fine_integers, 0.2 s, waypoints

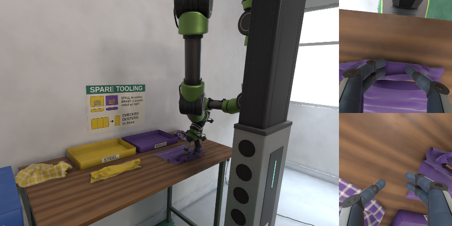R 413 -275 908, -9 15 -98, -50 85 18, 40, tips 0 -29 146, 12 28 146, -12 28 147. L 289 -61 874, 0 0 -100, 0 100 0, 40, tips 0 29 146, 12 -28 147, -12 -28 147. Base. Camera -430 777 1344, 73 -66 -21, -66 -75 4
41275,-27543,90761,8052,-29777,-2639,3977,0,-2901,14581,1151,2766,14648,-1152,2807,14691,28881,-6126,87432,42,-31376,-17,4017,0,2942,14595,1151,-2788,14674,-1152,-2782,14653,0,0,0

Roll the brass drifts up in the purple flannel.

41263,-27545,90753,8049,-29773,-2645,3976,0,-2908,14576,1152,2777,14642,-1152,2818,14685,30852,-6084,87378,37,-31386,-37,4017,0,2950,14591,1152,-2799,14668,-1151,-2793,14646,3,-11,-1
